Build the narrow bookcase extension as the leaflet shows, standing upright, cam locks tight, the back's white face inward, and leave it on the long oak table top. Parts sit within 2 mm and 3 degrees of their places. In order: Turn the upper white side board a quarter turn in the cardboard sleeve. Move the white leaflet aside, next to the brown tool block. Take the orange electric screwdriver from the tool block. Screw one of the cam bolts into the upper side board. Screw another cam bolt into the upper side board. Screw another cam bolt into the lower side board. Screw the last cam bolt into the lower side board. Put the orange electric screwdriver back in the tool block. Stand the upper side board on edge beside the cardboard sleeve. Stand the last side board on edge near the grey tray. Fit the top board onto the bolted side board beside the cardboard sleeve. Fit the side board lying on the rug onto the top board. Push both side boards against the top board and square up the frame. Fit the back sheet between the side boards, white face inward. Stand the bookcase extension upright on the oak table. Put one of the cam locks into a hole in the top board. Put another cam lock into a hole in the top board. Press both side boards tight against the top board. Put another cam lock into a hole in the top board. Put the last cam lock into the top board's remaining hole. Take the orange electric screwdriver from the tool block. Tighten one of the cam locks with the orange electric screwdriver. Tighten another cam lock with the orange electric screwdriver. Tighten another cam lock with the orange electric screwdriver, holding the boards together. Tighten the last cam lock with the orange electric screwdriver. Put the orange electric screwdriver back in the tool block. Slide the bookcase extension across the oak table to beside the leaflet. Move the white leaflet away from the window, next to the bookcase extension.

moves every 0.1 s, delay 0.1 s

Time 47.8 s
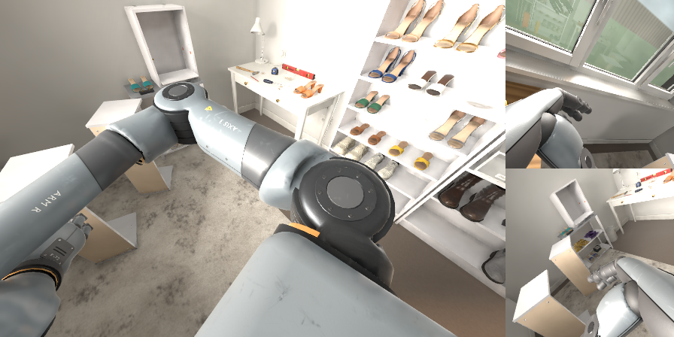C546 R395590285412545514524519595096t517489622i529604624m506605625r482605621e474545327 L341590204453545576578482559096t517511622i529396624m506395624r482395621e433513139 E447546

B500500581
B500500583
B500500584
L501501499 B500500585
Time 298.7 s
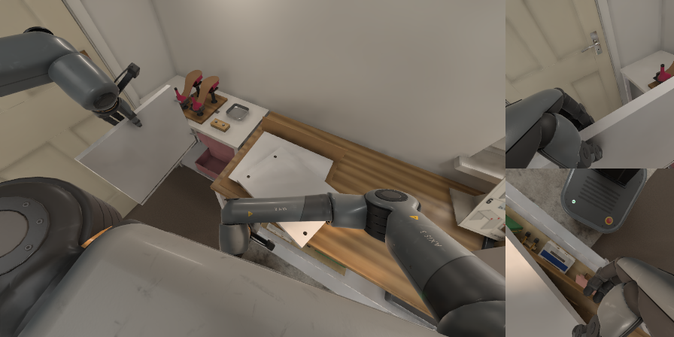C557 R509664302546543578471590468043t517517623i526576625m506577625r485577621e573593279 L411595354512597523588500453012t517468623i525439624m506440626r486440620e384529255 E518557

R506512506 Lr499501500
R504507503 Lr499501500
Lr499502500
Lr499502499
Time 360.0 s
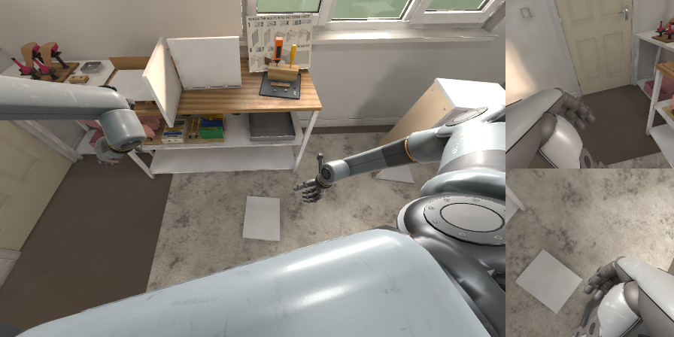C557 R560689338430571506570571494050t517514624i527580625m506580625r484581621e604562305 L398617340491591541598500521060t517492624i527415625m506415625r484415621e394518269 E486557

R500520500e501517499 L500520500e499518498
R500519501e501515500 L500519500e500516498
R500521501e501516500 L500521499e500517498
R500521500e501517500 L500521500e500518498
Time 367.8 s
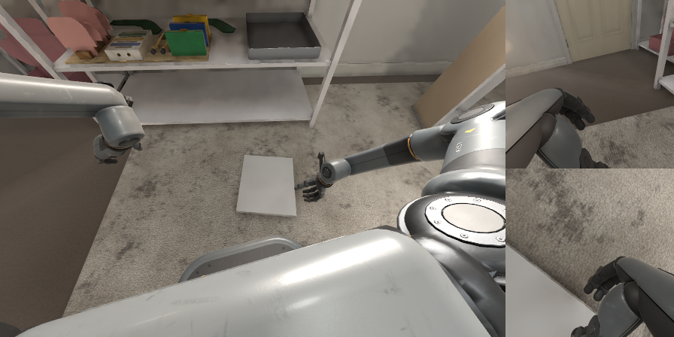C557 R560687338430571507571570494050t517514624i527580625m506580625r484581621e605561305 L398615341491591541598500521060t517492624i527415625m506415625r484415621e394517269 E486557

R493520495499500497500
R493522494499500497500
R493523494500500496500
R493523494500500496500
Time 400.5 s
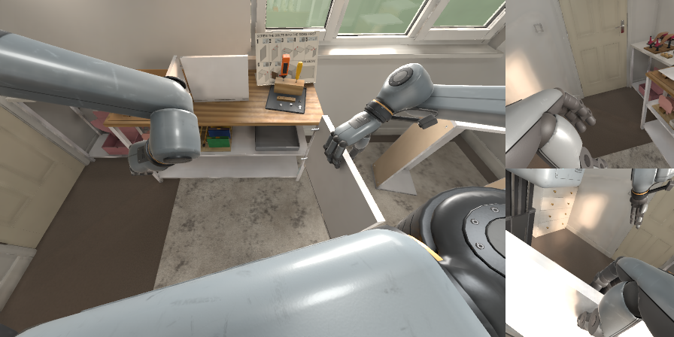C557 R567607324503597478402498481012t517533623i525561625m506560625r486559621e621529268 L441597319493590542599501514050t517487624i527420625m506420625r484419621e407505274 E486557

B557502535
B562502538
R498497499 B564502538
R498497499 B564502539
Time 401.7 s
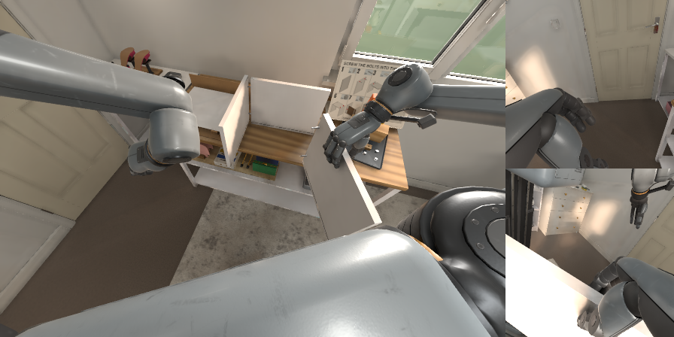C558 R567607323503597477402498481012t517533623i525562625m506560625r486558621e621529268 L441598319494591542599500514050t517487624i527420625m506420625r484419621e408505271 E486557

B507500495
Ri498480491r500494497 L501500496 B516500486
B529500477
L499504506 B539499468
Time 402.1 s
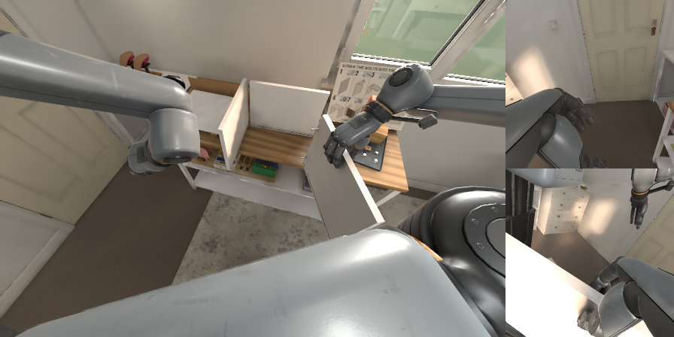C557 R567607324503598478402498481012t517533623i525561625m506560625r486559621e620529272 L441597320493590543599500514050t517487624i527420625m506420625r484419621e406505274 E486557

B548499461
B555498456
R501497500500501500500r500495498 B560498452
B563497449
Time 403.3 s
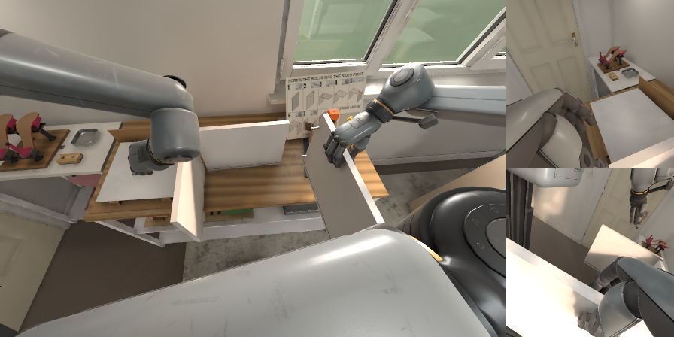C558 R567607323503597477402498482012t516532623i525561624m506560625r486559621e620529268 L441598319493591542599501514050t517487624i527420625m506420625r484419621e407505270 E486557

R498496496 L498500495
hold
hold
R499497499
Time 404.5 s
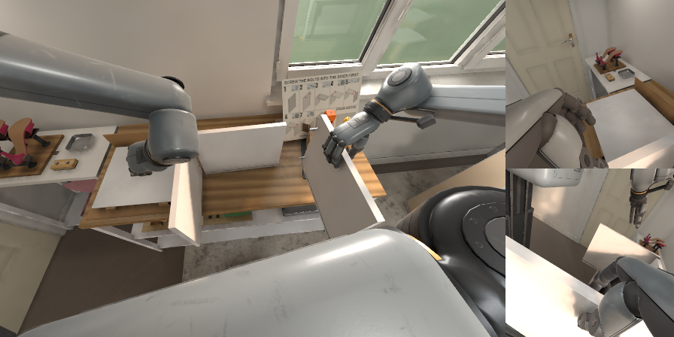C557 R566607324503597478402498480012t516532623i525561624m506560625r486559621e620529272 L440597318493591542599500516050t517487624i527420625m506420625r484419621e406505272 E485557

E442492
E453494
hold
hold
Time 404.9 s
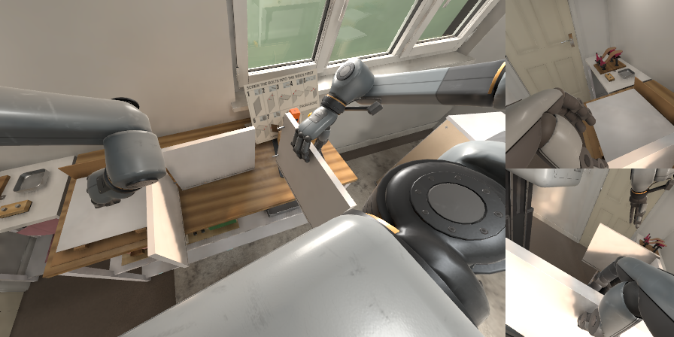C556 R545608335508597479408498460012t516532623i525561624m506560625r486559621e609529295 L423598303484591539593500536050t517487624i527420625m506420625r484419621e400506250 E473556

hold
Rt505533485r500495498
hold
hold
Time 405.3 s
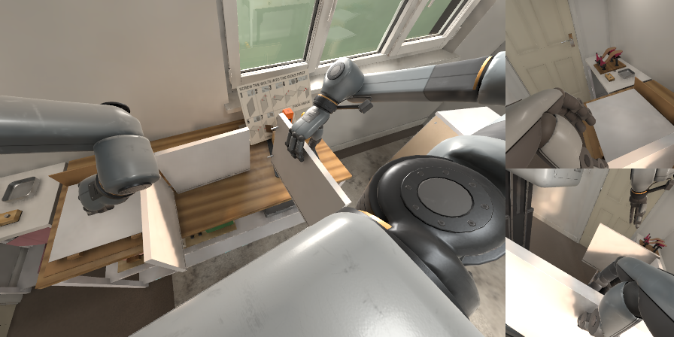C555 R542608336508597479409498458012t516532623i525561624m506560625r486559621e607529298 L422598301483591539592500538050t517487624i527420625m506420625r484419621e400506248 E471555

R495502503 L493503502501501497500t500499500i500501500m500501500r500501500
R490507507 L484505506501502494500t500497500i500502500r500505500
R484511512499501499500 L474508511502503491500t500493499i500504499m500502499
R480513515 L468510515503504488500t500496500i500505500m500505500
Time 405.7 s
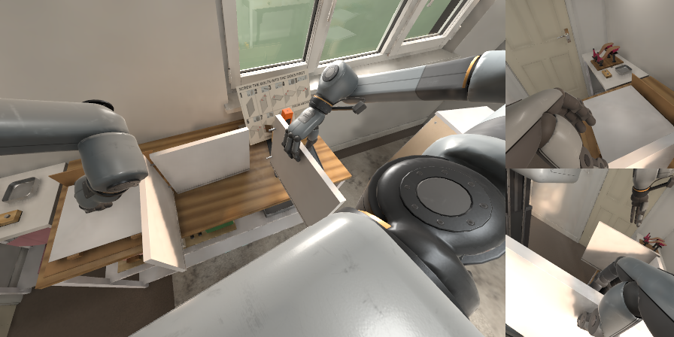C555 R539611339508597479409498458012t517532624i525561624m506560625r486559621e605530301 L417599303490591540593495536048t517485624i526421625m506420625r485422621e396507245 E471555

R479515515499500500500 L464512518503506486500t500496500i499505500m500505500r500505500
R480516514499500500500 L463513518503506485500t500497500i500505500m500507500r500505500
R483515513 L466516518503506485500t500497500i499506500m500505500r500505500
R485513510500501500500 L470519519503506485500t500494500i499506500m500505500r500505500
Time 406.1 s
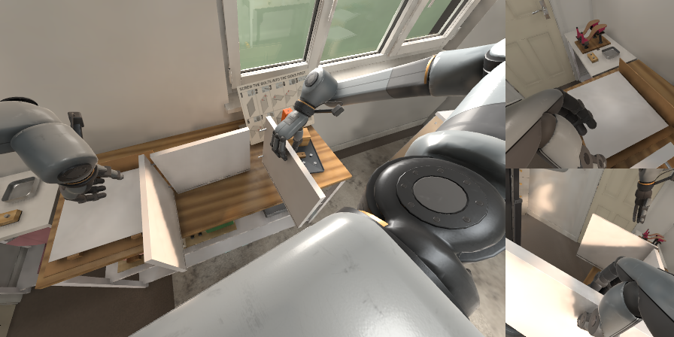C555 R532619345509597477409498458012t517532624i525561624m506560625r486559620e599532312 L403604311512589544592473528036t517480623i526427625m506427624r485428621e388513231 E471555

R488511507 L476525520503506485500t500492500i500505500m500505500r500505500
R490509504 L482530520504505485500t500495500i499506500m500505500r500505500
R491507503 L488536520504505485500t500497500i499506500m500505500r500505500e494521508
R492505502 L492540520504506485500t500495500i499506500m500505500r500505500
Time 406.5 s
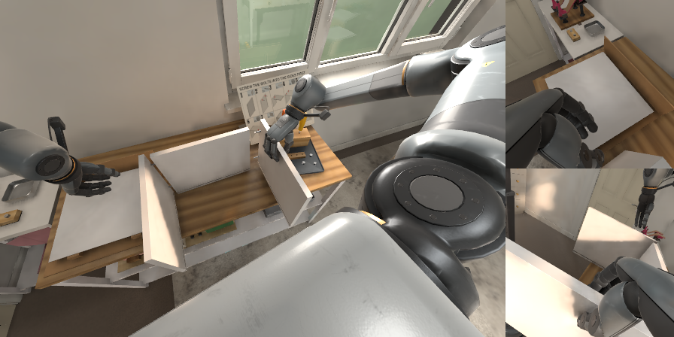C555 R526625348509597477409498459012t517532624i525561624m506560625r486559620e594535318 L394616321535582546586452519023t517473623i525434625m506433624r486433621e383522227 E471555

R496502501 L495542520504506485500t500497500i499506500m500505500r500505500
L497543520504505485500t500496500i499506500m500505500r500505500
L498543520504505485500t500496500i499506500m500505500r500505500
L499542519503505486500t500496500i499507499m500505500r500505500
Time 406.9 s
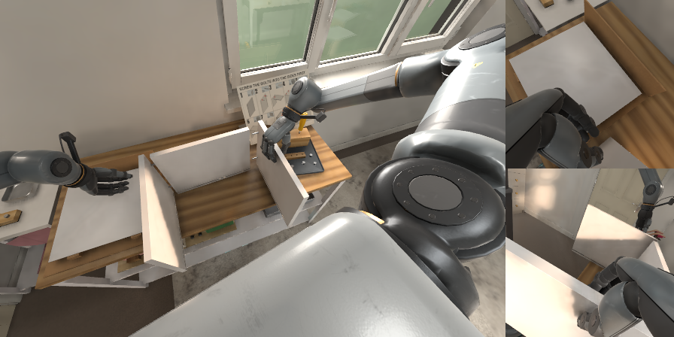C555 R525626349509597477409498459012t517532624i525561624m506560625r486559620e592536320 L392633330556569545574434510013t517470623i525442625m506439625r486439621e380536233 E471555

L504537515502504490500t500496500i499506499m500505500r500505500
L509530512502502494500t500496500m500505500r500505500
L513524509502501497500t500496500i500502500m500505500r500505500
Rr500496499 L513519505t500496500m500505500r500504500
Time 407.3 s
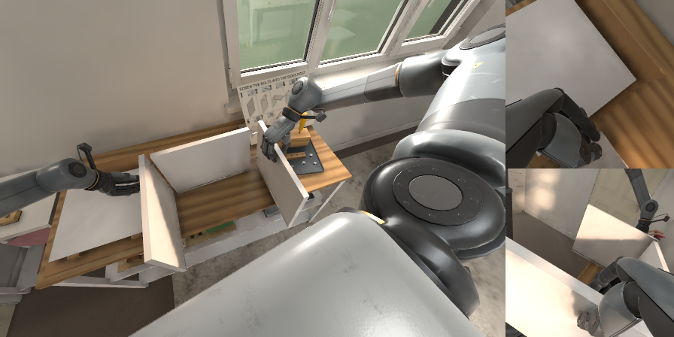C555 R525626349509597477409498459012t517532624i525561624m506560625r486559620e592536320 L394648336567560544565424504002t517465624i524448624m506445625r487445621e381554239 E471555

L511515503t500495500
L509513502t500495500
L505508501t500498500
L502503500t500496498i500503499m500502499
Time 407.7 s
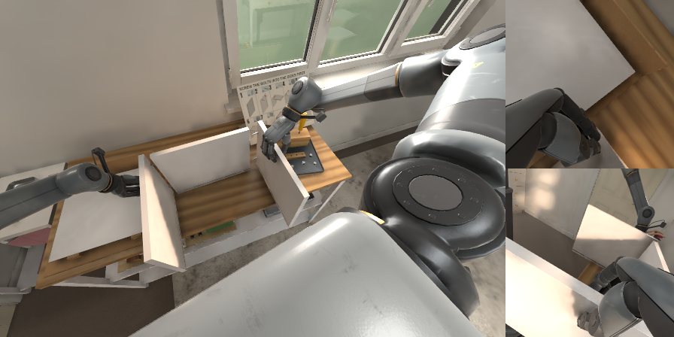C555 R525626349509597477409498459012t517532623i525561624m506560625r486559621e592536320 L399654338567560544565424504000t517461624i524448625m506449625r487448621e383559242 E471555

Lt501492497i500506498m500503499
Lt501490496i499507497
Lt500497499i500503499m500501500
hold
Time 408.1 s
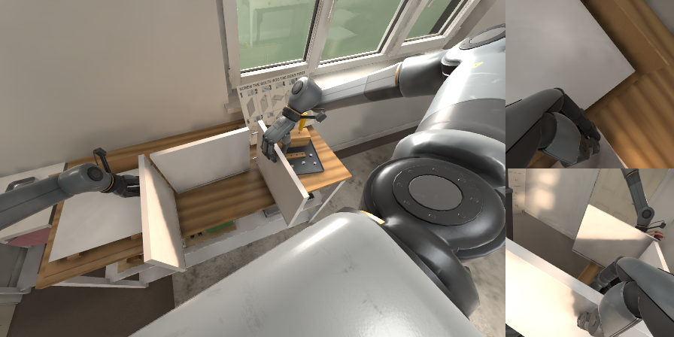C555 R525626349509597477409498459012t517532624i525561624m506560625r486559621e592536320 L399654338567560544565424504000t517459623i524449624m506450624r487448621e383559243 E471555

R498498499 L500501499500500499500
R496499499 Lm500500499
R495499498499499499500
R495499498 L499500499
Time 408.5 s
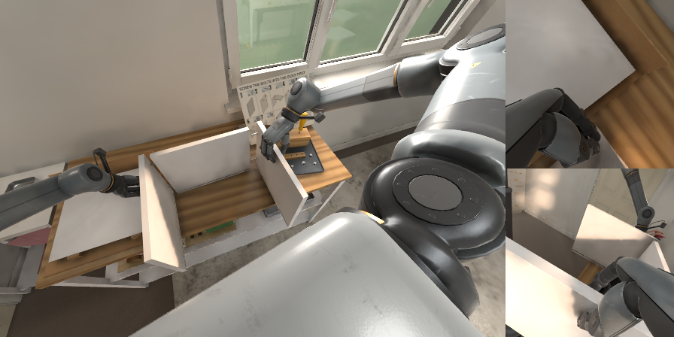C555 R524627349509597477409498459012t517532624i525561624m506560625r486559621e591536321 L399654338567559544564424504000t516460623i524449625m506450624r487448621e383560242 E471555

R496499499
hold
hold
hold
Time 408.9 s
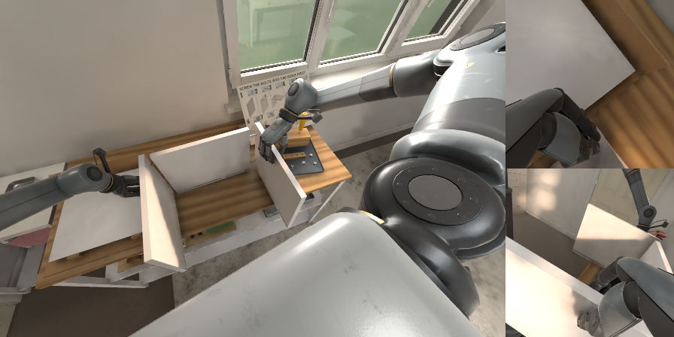C555 R523628349510597476409499458012t517532624i525561624m506560625r486559621e590537322 L399654338567559544564424504000t516460623i524449625m506449624r487448621e383560242 E471555

hold
R499498499
hold
R500498499
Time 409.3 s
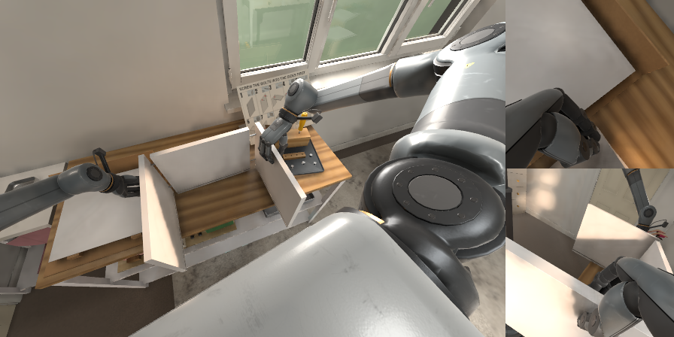C555 R523628349509597476409499458012t517532624i525561624m506560625r486559621e590537322 L399654338567559544564424504000t516460623i524449625m506449624r487448621e383560242 E471555

R500498499
R500498499
R500498499
R500498499
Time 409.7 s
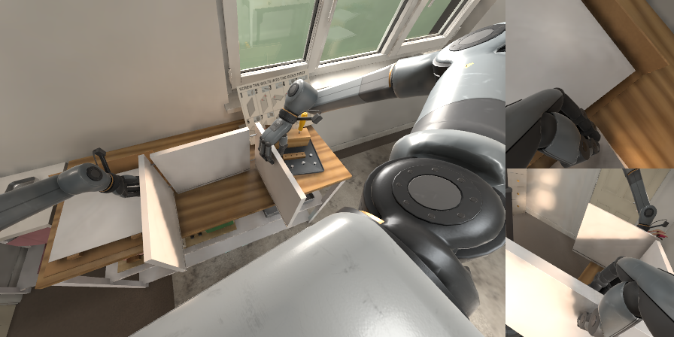C555 R523628349509597476409499458012t517532624i525561624m506560625r486559621e590537322 L399654338567559544564424504000t516460623i524449625m506449624r487448621e383560242 E471555

R499498499
R499499499
hold
R500497499
R500497500
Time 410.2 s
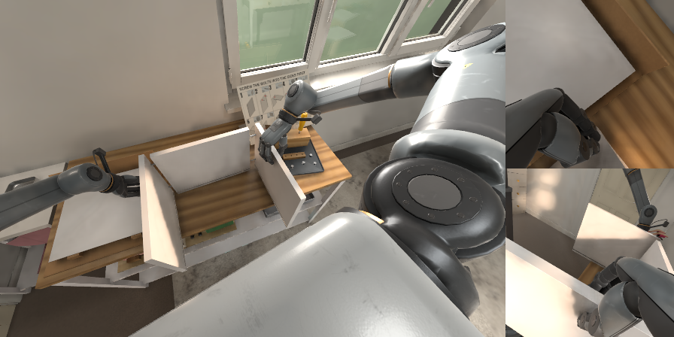C555 R523628349509597477409499458012t517532623i525561624m506560625r486559621e590537322 L399654338567559544564424504000t516460623i524449625m506449624r487448621e383560243 E471555

hold
hold
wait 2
R498497498 L501500500
R496497497 L503500500
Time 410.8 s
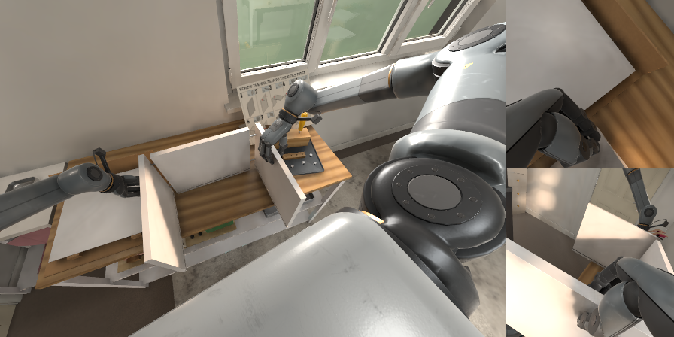C555 R523628349509597477409499458012t517532624i525561624m506560625r486559621e590537322 L399654338567559544564424504000t516460623i524449625m506449624r487448621e383560242 E471555

R494497497 L504501500
R494498497 L503501500
R494498498 L503501501
R495498498 L503500501
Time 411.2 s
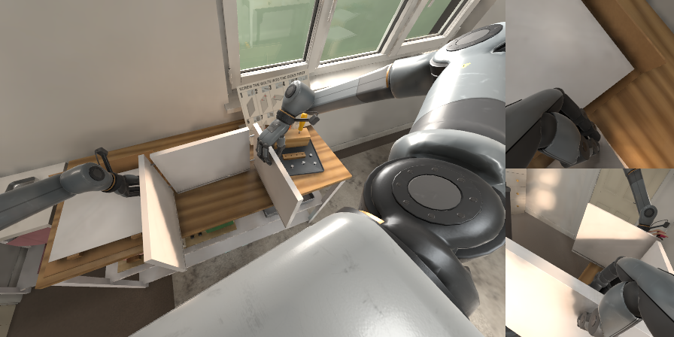C555 R520628348510597477409499458012t517532624i525561624m506560625r486559621e589537322 L400654339567559544564424504000t516460623i524449625m506449624r487448621e383560243 E471555

R495498497 L502500500
R495498497
R496498498
hold
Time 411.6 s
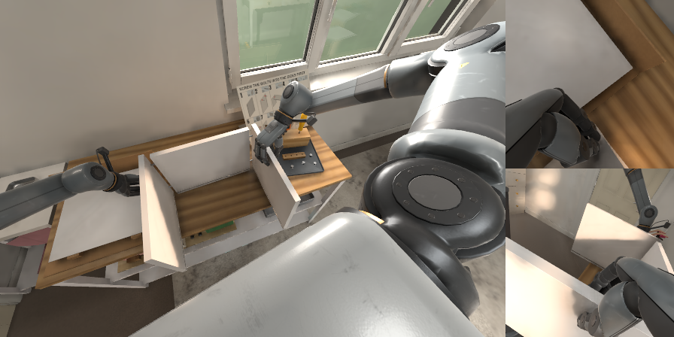C555 R519628347509597477409499458012t517532624i525561624m506560625r486559621e589538323 L401654339567559544564424504000t516460623i524449625m506449624r487448621e384559243 E471555

hold
hold
R498498498 L502501500
R496498498 L504501501
R496498498499499501500 L505501501m500501500
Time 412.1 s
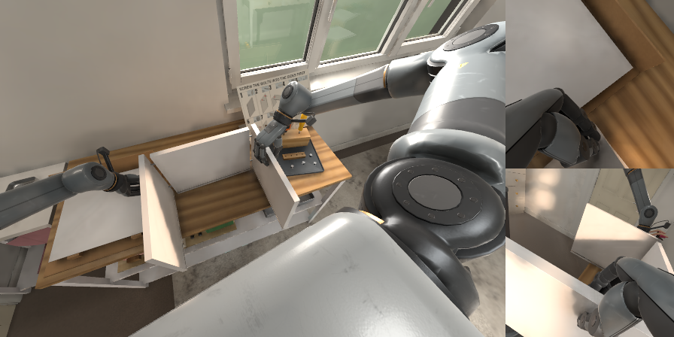C555 R518628347509597477409499459012t517532624i525561624m506560625r486559621e589538323 L401654339567559544564424504000t516459623i524449625m506449624r487448621e384559244 E471555

R496498498 L506501501t501494498i500505498
R496498498500499501500 L507501502t501491497i499506498m500503499
R496498498 L507501502
R496498498499499501500 L507502502t501493498
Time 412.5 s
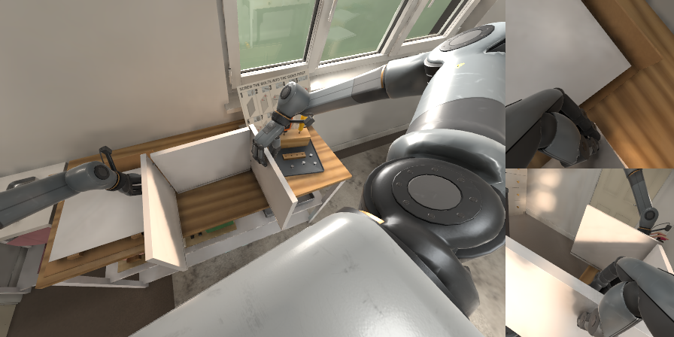C555 R516628346509597477410498457012t517532624i525561624m506560624r486559621e588538324 L403654340567559545564424504000t516457622i524448625m506449624r487448621e384559245 E471555

R496498498 L507502502t501494498
R496498498 L507502502
R496498498500499501500 L508501502i500506498
R496498498 Lt501495498
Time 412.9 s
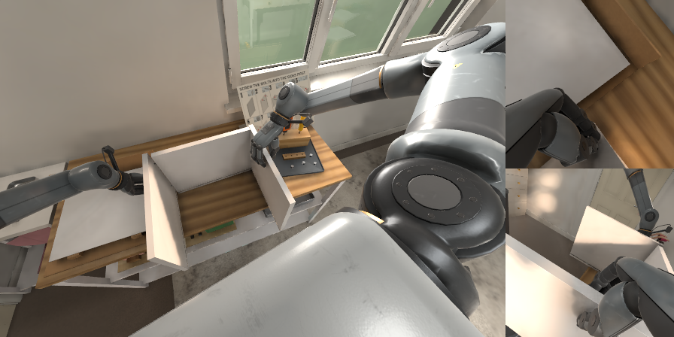C555 R515629346508597476410497457012t517532624i525561624m506560624r486558620e587538324 L405654340567559545564424504000t516456622i524447625m506449624r487448621e384559245 E471555

hold
Lt500496498
Li500506498m500502499
Li500505498
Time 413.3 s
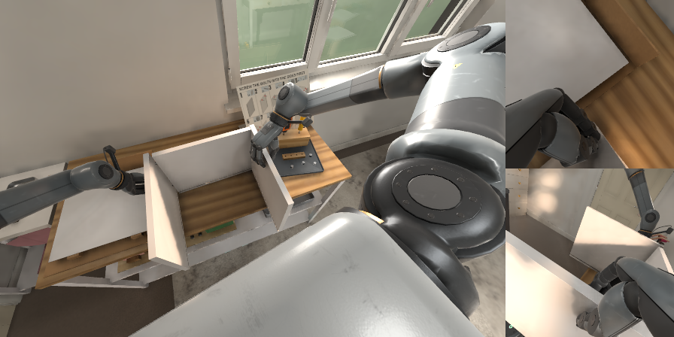C555 R515629345508597476410497456012t518532624i525561624m506559624r487557620e587538324 L405654341567559544565424504000t517457622i524447625m506449624r487448621e384559246 E471555

Lt500496498
Ri498479490
Lt500496498
Lt500497498
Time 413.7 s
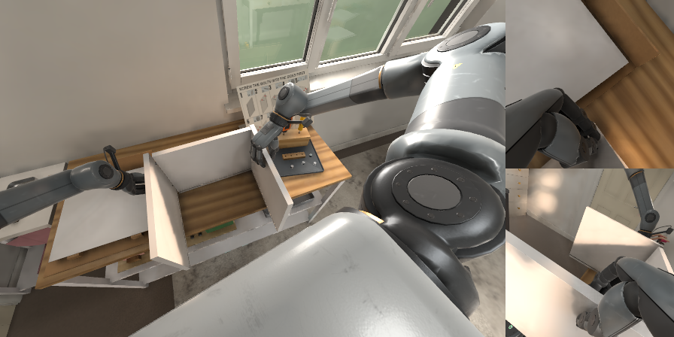C555 R515629345508597476410497456012t518532624i525561624m506559624r487557620e587538324 L406654341567559544565424504000t516457621i524447625m506449624r487448621e385559246 E471555

Li500504498
R498497500
R499497500 L501501497t500497498
R501497501500500499500t502533486m500493497r499499500 L500501492
R501497501 L501501485
R502498501500500499500 L503501479t500502500i500500501m500501500
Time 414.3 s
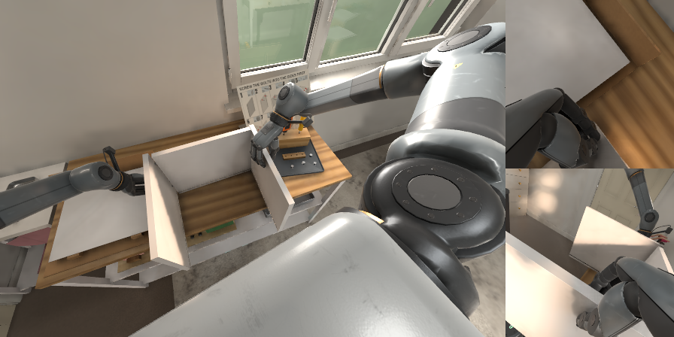C555 R515628345508597476410497456012t518532624i525561624m506560624r486558620e587538324 L406654339567559544564424504000t516458621i524448624m506450624r487448621e384559245 E471555

R502498501 L507500474t499503501i500499501m500500501
L511500469
L513501466i500501499m500499500
L513501467t500499500i500502499m500500499
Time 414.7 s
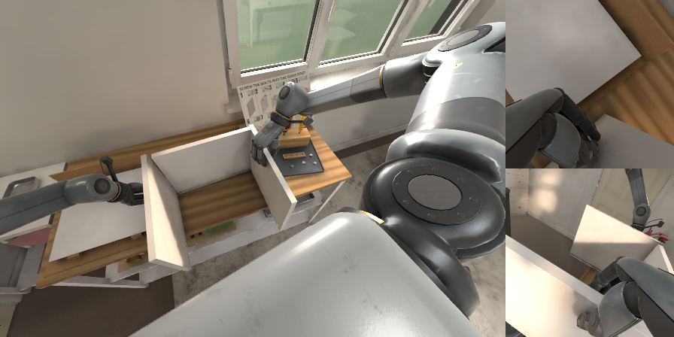C555 R516628346509597476410498456012t517532624i525561624m506560625r486558621e588538324 L409654328567559545565424504000t516461621i524447625m506450625r487448621e381554238 E471555

L512501473t500495498i500504498m500502498
Re501499499 L510501480t500493498i500505498e498487493
L508501488t500499500i500502500m500501500e499490497
L507501495i500501500e500494500
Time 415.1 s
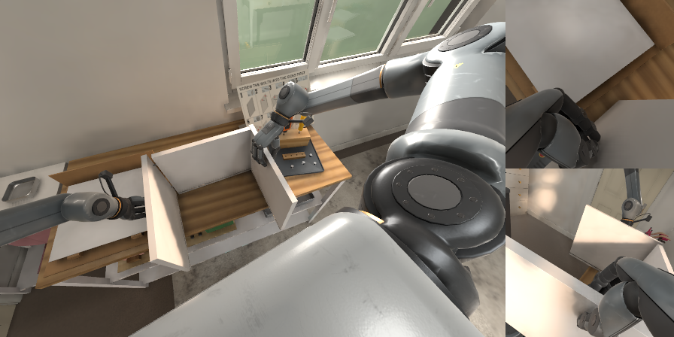C555 R516628346509597477410498456012t517532624i525561624m506560625r486558621e588538324 L414654317567559545565424504000t515459621i524449624m506450624r487448621e379549234 E471555

L507501499t500501501i500501500e501496503
Rt503534485r500497499 L508501500t500499500i500503499e501497503
L509501500t500495499i500505498m500503499e501498503
L509501500t500496498e502495506
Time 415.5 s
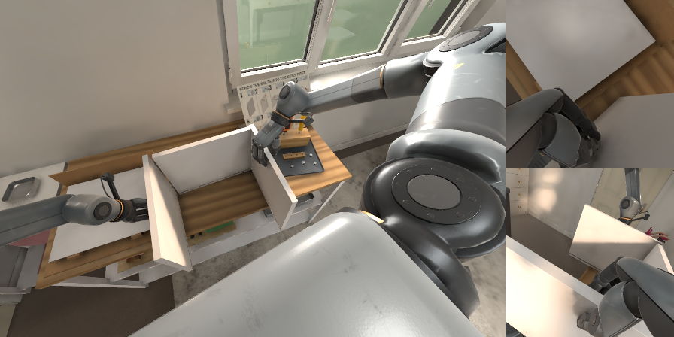C555 R516628346509597477410498457012t517532624i525561624m506560624r486558621e588538324 L416654315567559545565424504000t516458621i524448625m506449625r487448621e380547234 E471555

L507501500e501497503
L505502501m500503498e501498503
hold
Lt499498499
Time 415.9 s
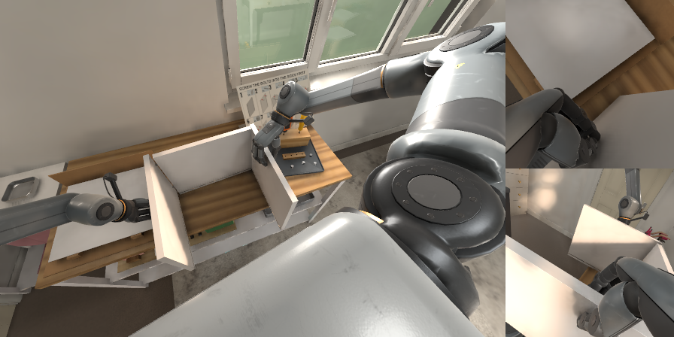C555 R517628346510597477410498457012t517532624i525561624m506560624r486558621e588538324 L418654315567559545565424504000t516456620i524448625m506449625r487448621e380547235 E471555

L502501500
hold
Li500504498
hold
R499498498 L497501501
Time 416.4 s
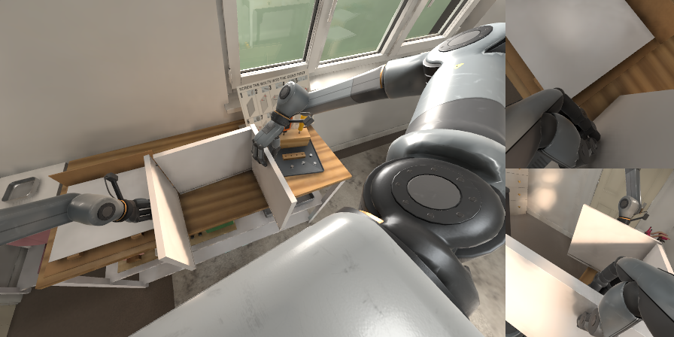C555 R516629346509597477410498457012t517532624i525561624m506560624r486558621e588538324 L418654315567559544565424504000t516457620i524448625m506449624r487448621e380547236 E471555

R500498499 L490501503t500498499i500504499
R501498499500499500500 L485501510t500502500i500502500m500501500
R502498500500498500500 L484501520t499504501i500500501
R502498501 L484501528t499508502i500498501m500499501
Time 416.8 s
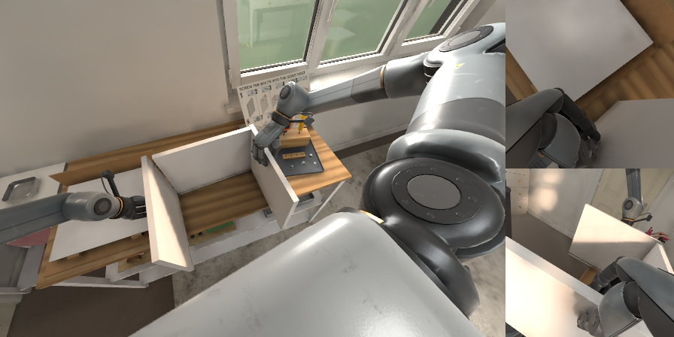C555 R517629346510597477410499456012t516532624i525561624m506560625r486559621e588538324 L414654319567559544565424504000t515459620i524448625m506450624r487448621e380549235 E471555

R503498501 L483501533t499507502
R503498501 L484501534m500499500
R503498501 L486501532
R502498500499499500500 L491500526t501500501i500501500
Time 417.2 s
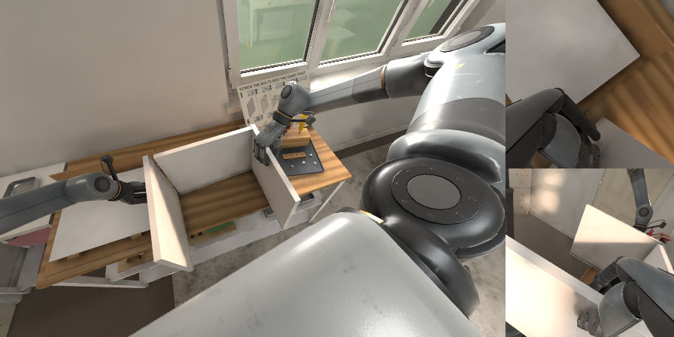C555 R518629347510597477411498455012t516532624i525561624m506560625r486559621e588538324 L407654333568559544564423504002t514466622i524446626m506449625r487448621e382556240 E471555

L498500517t501502501
L502500508t502500500i500504499m500501500
L503500503t502497499i500506497m500502499
L503500501t502494498i499507497m500503499
